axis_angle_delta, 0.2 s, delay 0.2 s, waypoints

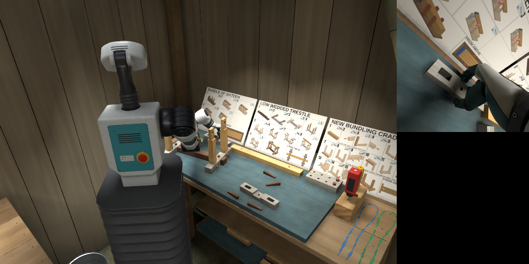R 611 -345 45, -13 -12 -98, 70 -71 0, 52, tips 15 13 124, 23 80 125, 6 80 125, -10 40 66, -21 39 59. Base. Camera -1003 -267 960, 88 2 -47, -1 -100 -7

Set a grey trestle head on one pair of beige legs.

position: 0.0 0.0 -0.4; rotation: 0.28 -0.82 0.50 1.0; gripper: 4.4; thumb: 0.0 0.6 0.0; index: 0.0 -0.5 0.0; middle: 0.0 -0.5 0.0; ring: 0.0 0.0 0.0; little: 0.0 0.1 -0.1
base: 0.0 0.0 -0.1
